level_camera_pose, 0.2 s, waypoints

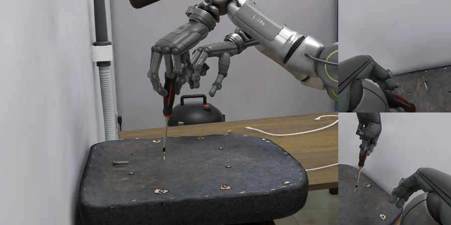R 84 298 1537, -33 87 -37, -78 -47 -42, 44, tips 18 24 148, 28 86 149, 8 86 149, -12 48 79, -26 47 71. L -11 250 1287, -9 100 -1, 85 8 52, 19, tips 17 -37 147, 28 -71 149, 8 -75 149, -12 -50 67, -26 -49 61. Camera 672, -1 23 97, 100 4 0
R521574634467587463422453458044t500500500i500500500m500500500r500500500l500500500 L497562572491600499585508552019t500500500i500500500m500500500r500500500l500500500

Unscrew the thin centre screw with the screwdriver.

R521575634467587463422453458044m500501499r500500499 L500564573491600495563509577004t504475491i498509497m499514494l501501500
